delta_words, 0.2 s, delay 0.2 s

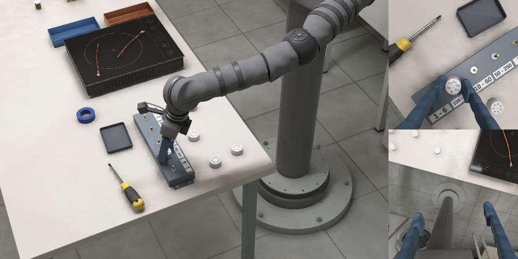R 38 982 1613, 0 100 0, -75 0 67, 124. L -137 1275 1188, -25 96 9, 32 -1 95, 33. Camera 1327, -3 71 71, 100 4 0

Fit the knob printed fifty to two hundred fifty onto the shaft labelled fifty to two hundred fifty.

R right 0 L up 5 tipaway 0 open 19
